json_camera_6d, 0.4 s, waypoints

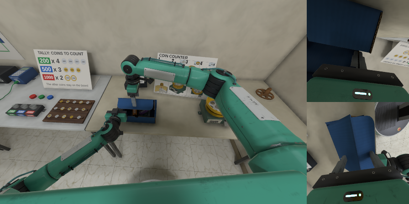R -101 -16 647, -1 71 70, -6 70 -71, 74. L -201 23 708, 4 -60 80, -100 0 5, 2. Base. Head -4 48. Camera 1442, 0 -67 -75
{"right": {"position": [-0.101, -0.016, 0.647], "rotation": [0.998, 0.050, -0.040, -0.064, 0.701, -0.710], "gripper": 0.074}, "left": {"position": [-0.201, 0.023, 0.708], "rotation": [0.031, 0.797, 0.603, -0.999, -0.002, 0.053], "gripper": 0.002}, "base": [0.000, 0.000, 0.000], "head": [-0.069, 0.837]}

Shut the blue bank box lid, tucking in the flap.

{"right": {"position": [-0.099, -0.005, 0.678], "rotation": [0.998, 0.050, -0.040, -0.064, 0.774, -0.630], "gripper": 0.048}, "left": {"position": [-0.202, 0.021, 0.707], "rotation": [0.035, 0.799, 0.600, -0.998, 0.002, 0.055], "gripper": 0.000}, "base": [0.000, 0.000, 0.000], "head": [-0.068, 0.837]}
